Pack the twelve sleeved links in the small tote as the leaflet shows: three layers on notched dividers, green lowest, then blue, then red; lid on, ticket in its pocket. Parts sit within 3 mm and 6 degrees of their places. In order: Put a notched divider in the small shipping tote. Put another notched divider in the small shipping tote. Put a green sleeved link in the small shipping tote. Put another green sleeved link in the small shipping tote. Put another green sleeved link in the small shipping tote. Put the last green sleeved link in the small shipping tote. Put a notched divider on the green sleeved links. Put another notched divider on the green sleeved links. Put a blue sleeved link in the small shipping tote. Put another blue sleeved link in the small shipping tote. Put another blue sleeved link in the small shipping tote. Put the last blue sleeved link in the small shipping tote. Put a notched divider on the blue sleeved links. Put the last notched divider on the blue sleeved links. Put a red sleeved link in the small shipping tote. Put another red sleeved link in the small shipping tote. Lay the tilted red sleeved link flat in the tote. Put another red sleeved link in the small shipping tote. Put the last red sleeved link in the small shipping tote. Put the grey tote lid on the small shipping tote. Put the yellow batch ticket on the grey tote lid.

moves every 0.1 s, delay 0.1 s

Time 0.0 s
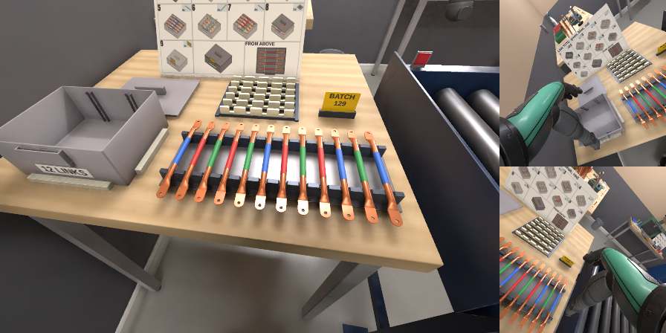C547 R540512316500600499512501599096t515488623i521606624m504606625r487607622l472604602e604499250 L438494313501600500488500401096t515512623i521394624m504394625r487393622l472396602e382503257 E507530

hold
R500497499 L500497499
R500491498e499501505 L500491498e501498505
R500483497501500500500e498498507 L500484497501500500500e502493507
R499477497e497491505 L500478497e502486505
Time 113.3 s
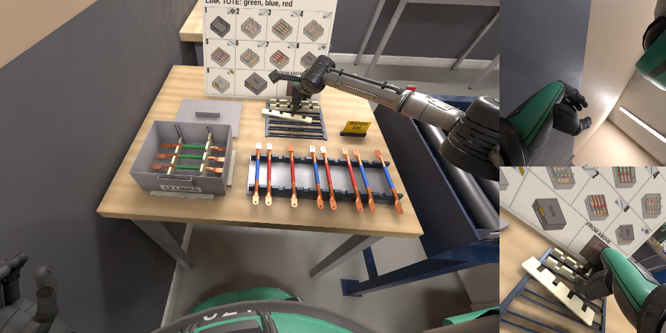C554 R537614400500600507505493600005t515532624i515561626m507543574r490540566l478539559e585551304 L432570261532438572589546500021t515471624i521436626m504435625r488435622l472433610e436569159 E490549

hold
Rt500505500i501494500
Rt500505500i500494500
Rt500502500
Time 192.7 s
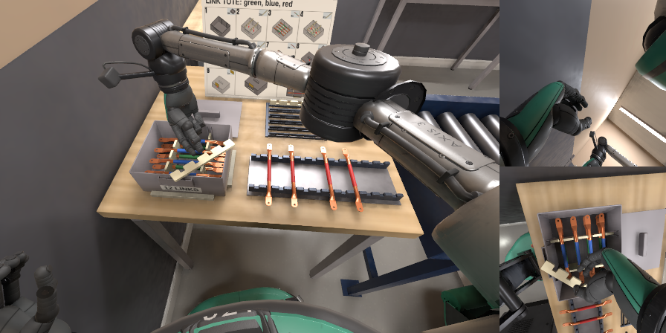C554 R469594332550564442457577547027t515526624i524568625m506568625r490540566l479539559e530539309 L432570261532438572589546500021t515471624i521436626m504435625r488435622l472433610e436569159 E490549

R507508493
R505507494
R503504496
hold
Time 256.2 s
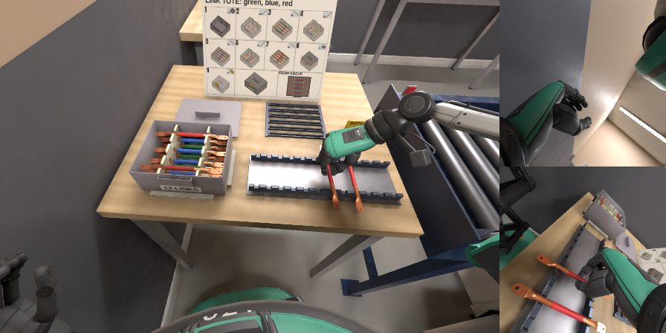C554 R551611327500600499400500506000t515537624i516557626m506544571r490540563l479540556e621540263 L430572260533438571589546499021t515471624i521436626m504435625r488435622l472433610e433571158 E490549

R499497500m500500497r500500497l500500498
R499499500
Rm500500497r500501497l500501498
Rl501499499
Rt501508498i501491497
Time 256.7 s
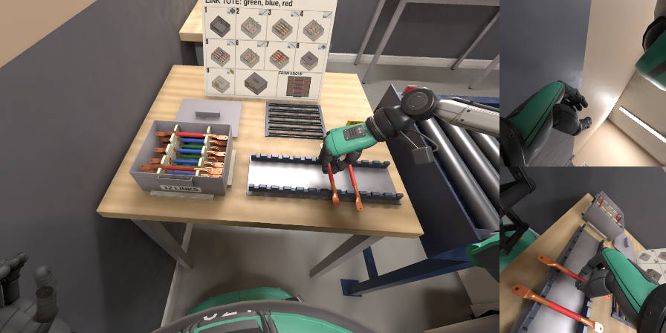C554 R550610327500600499400500506000t515537624i516557626m506544566r490541559l479540554e621540263 L430572260533438571589546499021t515471624i521436626m504435625r488435622l472433610e433571158 E490549

Rr500500499
hold
hold
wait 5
R498495500500501500500
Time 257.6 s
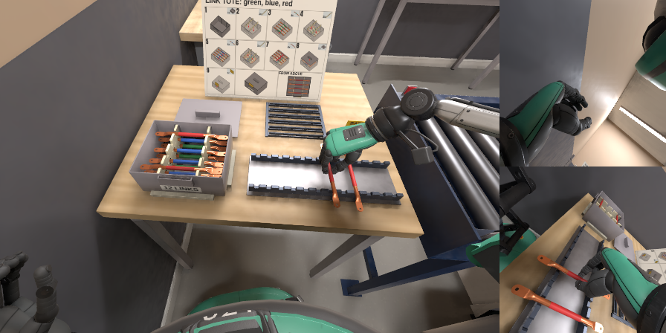C554 R550610327500600499400500506000t515536625i516556626m506544566r490540558l479539553e621540263 L430572260533438571589546499021t515471624i521436626m504435625r488435622l472433610e433571158 E490549

R494490500500503500500
R486485501500507500500
R477484502500511500500
R468484502501515501500
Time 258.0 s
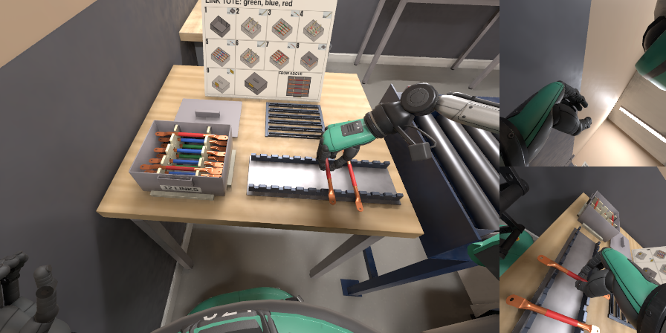C554 R547606327500600499401500513000t515536625i516556626m506544566r490540558l479539553e621539263 L430572260533438571589546499021t515471624i521436626m504435625r488435622l472433610e433571158 E490549

R462485502501519501500
R460486502501520501500e494504513
R459487502501521501500e491508517
R459488502501521501500e488512520
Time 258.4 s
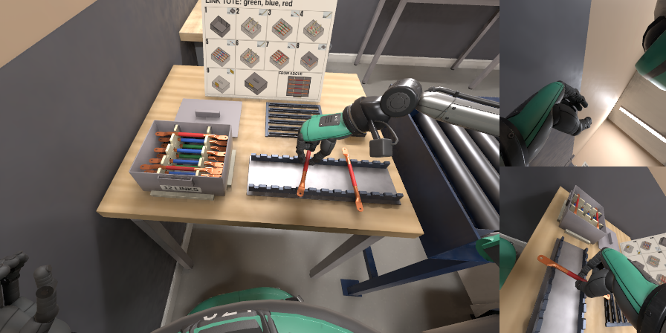C554 R532600328499600501407499537000t515536625i516556626m506544566r490540558l479539553e619541267 L430572260533438571589546499021t515471624i521436626m504435625r488435622l472433610e433571158 E490549

R459490501500521501500e485516523
R459490502501521501500
R459491503501521501500
R459491503501521501500
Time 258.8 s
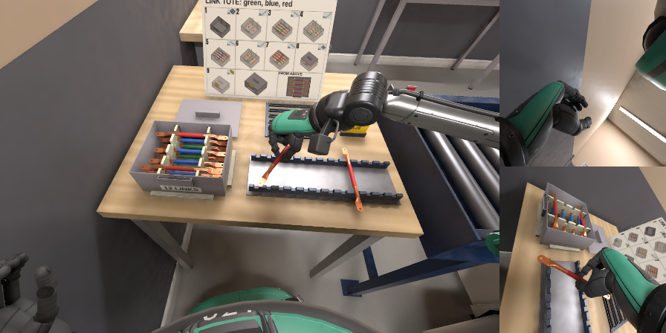C554 R514594331499600502423498563000t515536625i516556626m506544566r490540558l479539553e612548283 L432570261532438572589546500021t515471624i521436626m504435625r488435622l472433610e436569159 E490549

R459491502501521501500
R459492502501521500500
R459492502501521500500
R458493502501521500500
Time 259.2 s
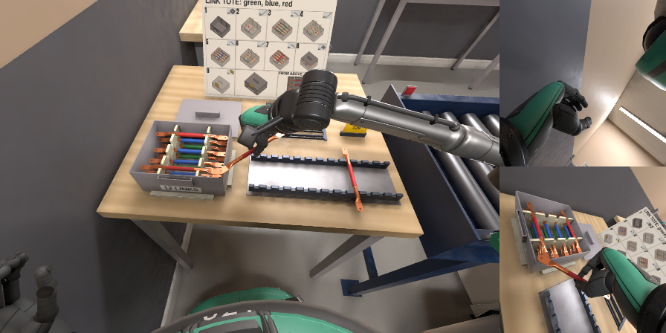C554 R498591332499600503444497583000t515536625i516556626m506544566r490540558l479539553e596556295 L432570261532438572589546500021t515471624i521436626m504435625r488435622l472433610e436569159 E490549

R458493501501521501500
R459495502501520501500
R459496502501520500500e442505520
R459497502501520500500
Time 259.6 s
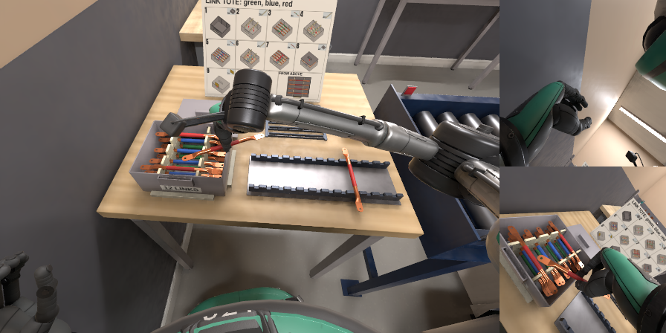C554 R481589333498600504470496595000t515536625i516556626m506544566r490540558l479539553e573561304 L432570261532438572589546500021t515471624i521436626m504435625r488435622l472433610e436569159 E490549

R459498502501521500500
R461501501501520500500
R464502501501518500500
R470507501501514500500
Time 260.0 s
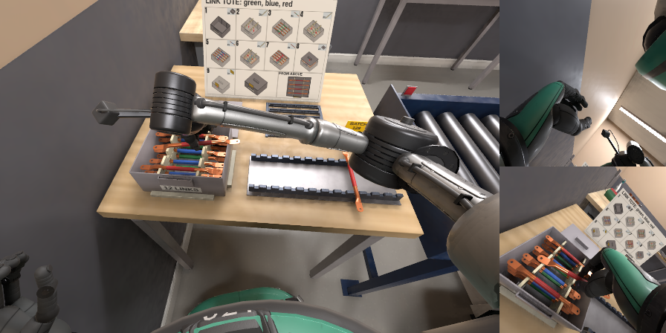C554 R465589333500600505497495600000t515536625i516556626m506544566r490540558l479539553e550562306 L432570261532438572589546500021t515471624i521436626m504435625r488435622l472433610e436570159 E490549

R477510501501511500500
R486511500501507501500
R494509500501504501500
R499506500
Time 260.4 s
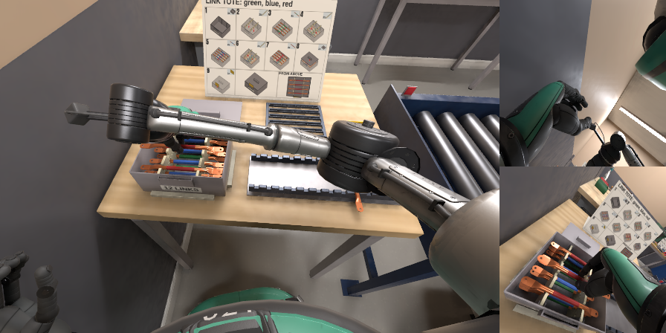C554 R459593333500600506508494600000t515536625i516556626m506544566r490540558l479539553e541563305 L432570261532438572589546500021t515471624i521436626m504435625r488435622l472433610e436570159 E490549

hold
R500500500
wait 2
R500504500
R501508500500501499500
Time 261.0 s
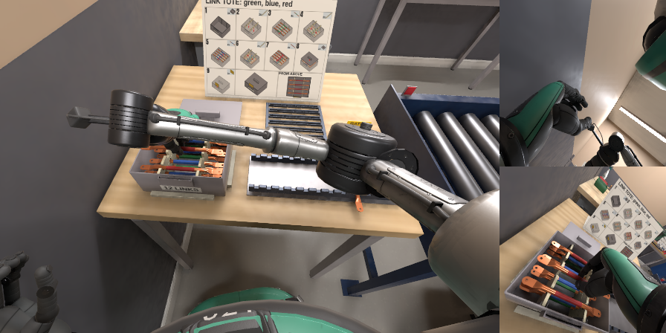C554 R459594333500600506508494599000t515536625i516556626m506544566r490540558l479539553e541564304 L432570261532438572589546500021t515471624i521436626m504435625r488435622l472433610e436569159 E490549

R501512500e501501500
R500512500
R500512500
R500510500
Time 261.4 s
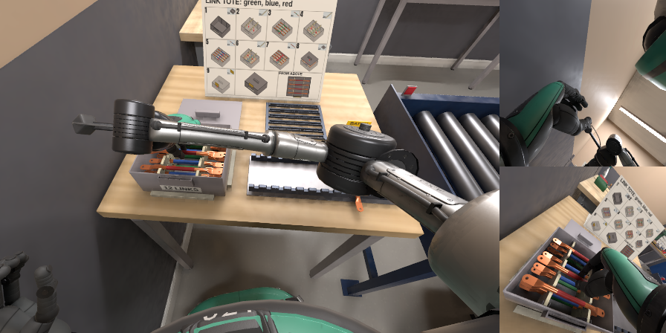C554 R459599333501600506509494599000t515536625i516556626m506544566r490540558l479539553e541565304 L432570261532438572589546500021t515471624i521436626m504435625r488435622l472433610e436569159 E490549

R501507500
R500505500
hold
hold
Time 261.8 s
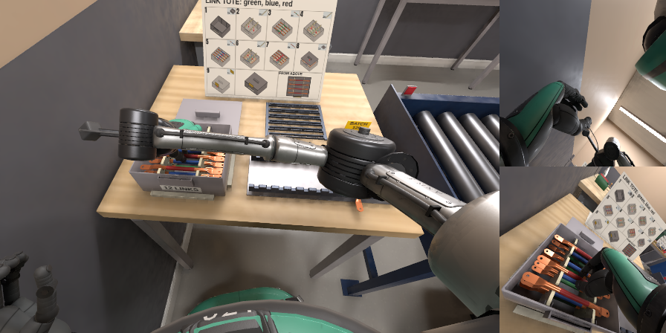C554 R459601333501600506509494599000t515536625i516556626m506544566r490540558l479539553e541565303 L432570261532438572589546500021t515471624i521436626m504435625r488435622l472433610e436569159 E490549

hold
Rt501504499i501496499
Rt499500500i500499500
Rt500499500i500501500
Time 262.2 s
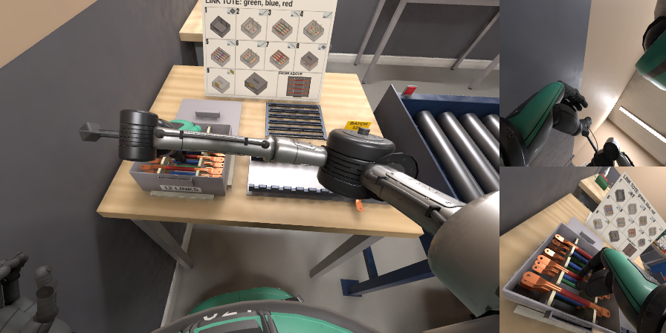C554 R459602333501600506509494599000t515536625i516557626m506544566r490540558l479539553e541565303 L432570261532438572589546500021t515471624i521436626m504435625r488435622l472433610e436569159 E490549

Rt500498500i500501500
Rt501498500i500502500
Rt500497500i499503500
Rt500496499i499505499m500500502r500500502l500500502
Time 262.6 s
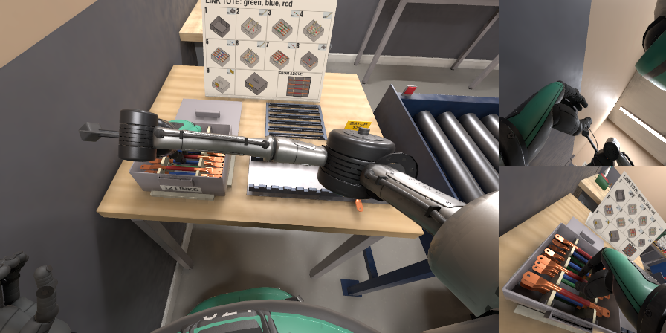C554 R459602333501600506509494599002t515534625i516558626m506544566r490540558l479539553e541565303 L432570261532438572589546500021t515471624i521436626m504435625r488435622l472433610e436569159 E490549

Rt500498499i499504499m500501504r500500504
Ri500502500m500501504l500501504
Rm500501503r500500502l500500503
R500497500m500500502r500500502l500500504
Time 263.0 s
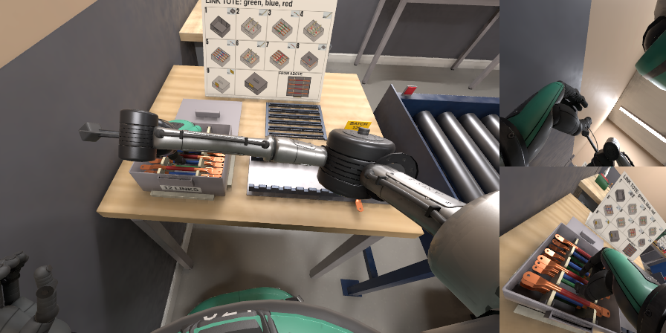C554 R459602333501600506509494599007t515532624i515562626m506545570r490540562l479539557e541565303 L432570261532438572589546500021t515471624i521436626m504435625r488435622l472433610e436569159 E490549

R500493499m500500502r500500502l500500502
R504485499500498500500
R511478499500495500500i500500499m500500502r500500502
R522476499499491500500r500500502
